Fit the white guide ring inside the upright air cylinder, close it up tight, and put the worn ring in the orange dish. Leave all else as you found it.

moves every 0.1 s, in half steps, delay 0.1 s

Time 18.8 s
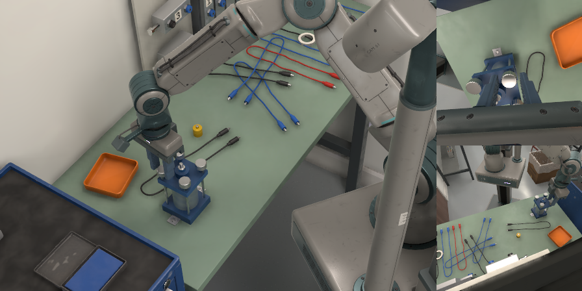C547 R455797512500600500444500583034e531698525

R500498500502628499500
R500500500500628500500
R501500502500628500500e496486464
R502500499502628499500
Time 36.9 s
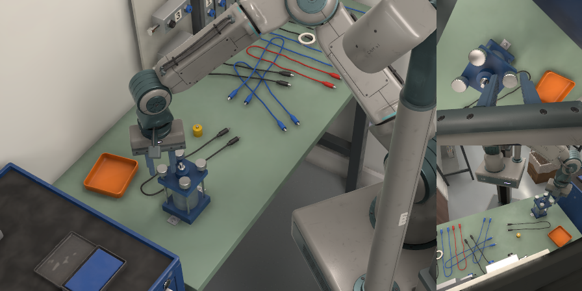C547 R455797512500600500400500506034e533703533

R500500500502616499500
R500498500502616499500
R500498500500616500500e498480468
R501500502500616500500
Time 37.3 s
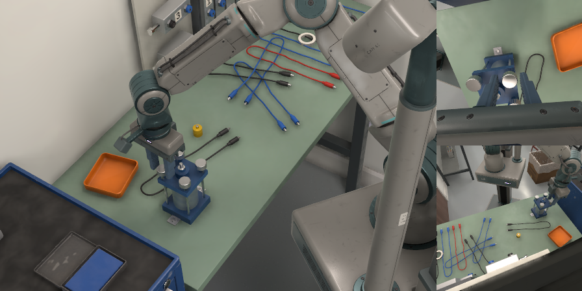C547 R455796512500600500436500577034e532698525

R500500500500616500500
R502498499502616499500
R500500500502616499500
R500500500500616500500
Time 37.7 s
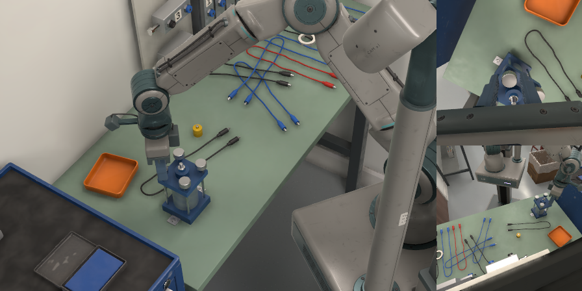C547 R455796512500600500512500599034e531694517

R500500500500616500500
R500500500500616500500
R500500500499616498500e493492472
R500498500500608500500
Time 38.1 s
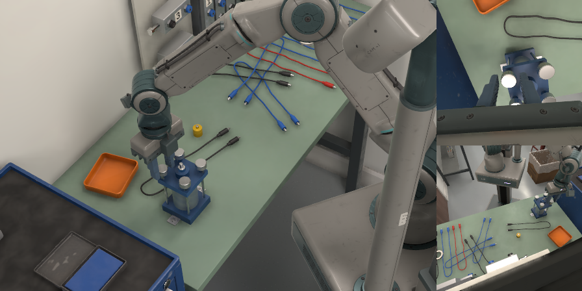C547 R454797512500600500580500559034e529692510

R500500500500570500500
R502500499500530500500
hold
hold
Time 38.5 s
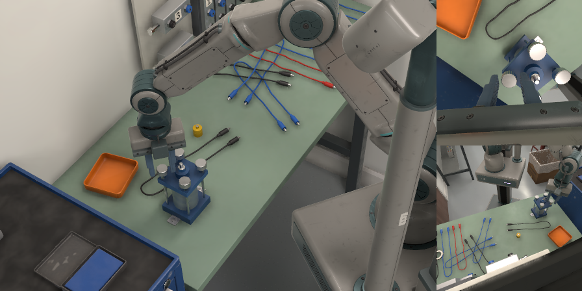C547 R455797512500600500598500521034e529691508

hold
R500500500500454500466
R500500500500408500500
R501500502500384500500
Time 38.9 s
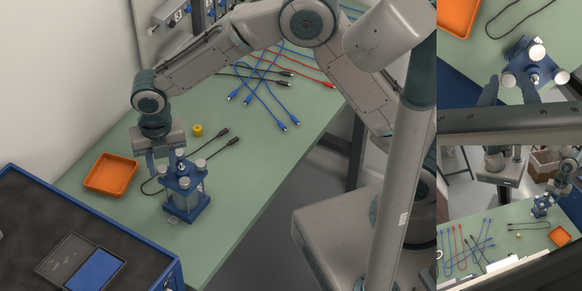C547 R454796511500600500592500540024e529692510

R501500502500384500500
R500500500500384500500e508514540
R500500500500384500500
R500500500498384501500
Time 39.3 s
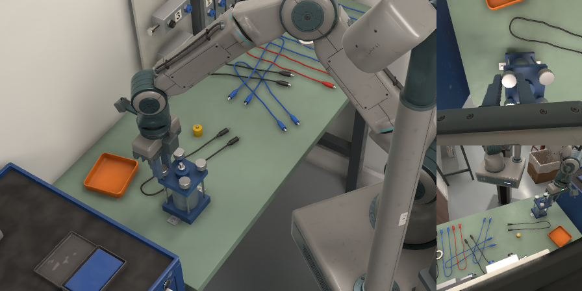C547 R454796512500600500534500594024e530695517

R500500500498384501500
R500500500498384501500
R500500500498384501500
R502500499498384501500
